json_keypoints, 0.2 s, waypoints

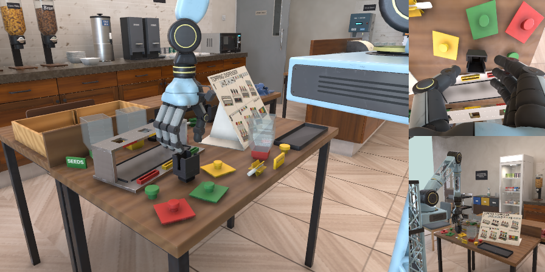R 483 266 129, 0 2 -100, -17 99 2, 71, tips 0 -49 176, 30 45 178, 0 45 178, -30 45 178. Base. Camera -181 686 409, 76 -56 -33, -59 -81 -1
{"arm": {"points": [483.0, 263.9, 248.7, 490.7, 221.1, 128.0, 475.4, 310.6, 129.5], "thumb": [0.0, -48.8, 176.1], "index": [30.3, 45.3, 178.0], "middle": [0.0, 45.3, 178.0], "ring": [-30.3, 45.3, 178.0]}, "base": [0.0, 0.0, 0.000]}

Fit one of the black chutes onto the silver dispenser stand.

{"arm": {"points": [480.3, 265.7, 237.8, 488.1, 223.1, 117.0, 472.9, 312.6, 118.6], "thumb": [0.0, -48.0, 176.1], "index": [30.3, 45.7, 178.0], "middle": [0.0, 45.7, 178.0], "ring": [-30.3, 45.7, 178.0]}}
